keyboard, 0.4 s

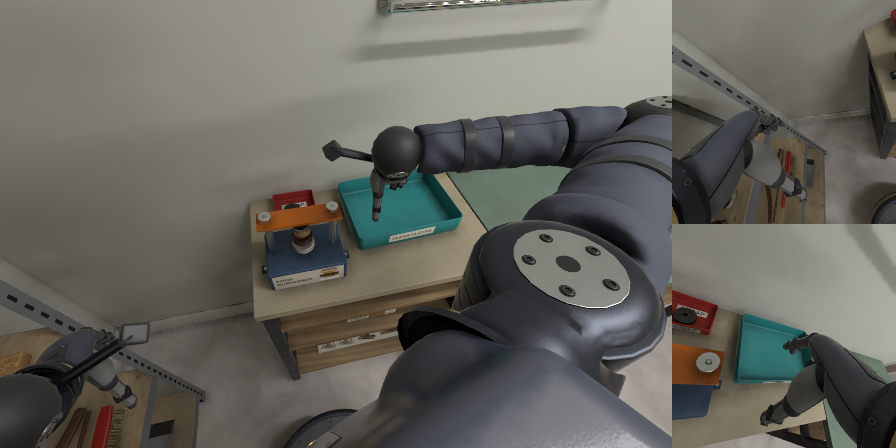R 96 449 455, 0 100 0, 22 0 98, 96, tips 15 -12 123, 24 106 124, 7 106 125, -10 40 66, -22 39 60. L -341 485 112, 0 100 0, 68 0 -73, 96, tips 15 12 123, 21 -106 124, 4 -106 125, -13 -107 122, -28 -104 102. Base. Head -43 50. Camera 686, 0 77 64, 100 0 0

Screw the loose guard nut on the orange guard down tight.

R> d65 f2 w4 e4
